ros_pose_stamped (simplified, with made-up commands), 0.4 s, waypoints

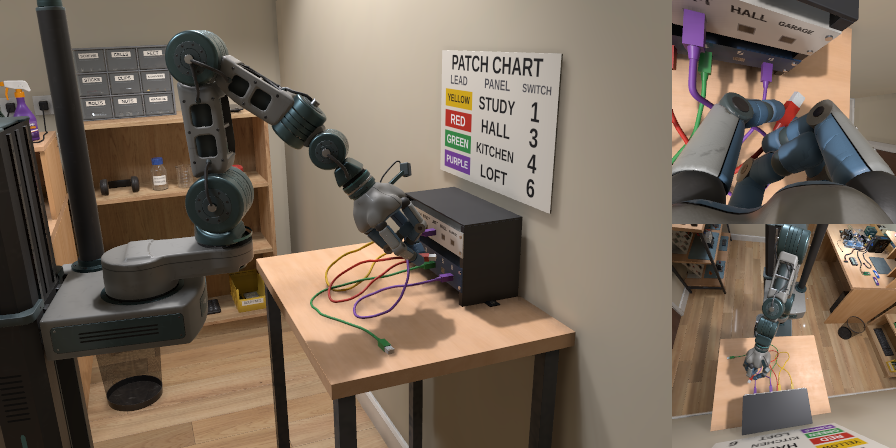R 585 -108 963, 59 -21 -78, -45 -89 -9, 8, tips 0 -12 157, -15 0 129, 0 14 159, 23 0 97. Base. Camera 233 -1149 1372, 18 94 -30, 98 -20 -4
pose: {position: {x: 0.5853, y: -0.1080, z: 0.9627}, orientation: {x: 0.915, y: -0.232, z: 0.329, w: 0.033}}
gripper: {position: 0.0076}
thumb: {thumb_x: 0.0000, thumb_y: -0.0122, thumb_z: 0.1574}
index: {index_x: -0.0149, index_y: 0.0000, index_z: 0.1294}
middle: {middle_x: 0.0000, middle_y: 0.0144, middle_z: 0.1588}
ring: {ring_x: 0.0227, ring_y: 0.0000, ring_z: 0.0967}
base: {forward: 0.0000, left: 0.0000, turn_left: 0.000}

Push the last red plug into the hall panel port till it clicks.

pose: {position: {x: 0.5903, y: -0.0868, z: 0.9795}, orientation: {x: 0.938, y: -0.080, z: 0.336, w: 0.022}}
gripper: {position: 0.0000}
thumb: {thumb_x: 0.0000, thumb_y: -0.0019, thumb_z: 0.1517}
index: {index_x: -0.0178, index_y: 0.0000, index_z: 0.1268}
middle: {middle_x: 0.0000, middle_y: -0.0023, middle_z: 0.1496}
ring: {ring_x: 0.0235, ring_y: 0.0000, ring_z: 0.0983}
base: {forward: 0.0001, left: 0.0000, turn_left: 0.000}
